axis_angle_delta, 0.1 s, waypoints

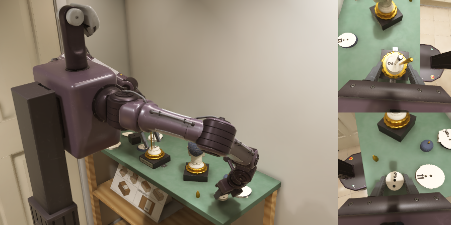R 436 -320 41, 11 56 -82, 98 -20 0, 46. L 446 119 96, 1 -50 -87, -100 -2 0, 63. Base. Camera -513 -1117 948, 60 69 -41, 75 -66 -3

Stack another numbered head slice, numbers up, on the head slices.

right position: -1.0 5.8 4.8; rotation: 0.01 0.00 -1.00 9.3; gripper: 4.0
left position: 0.8 5.8 2.0; rotation: -0.57 0.25 -0.78 0.5
base: 0.0 0.0 0.0
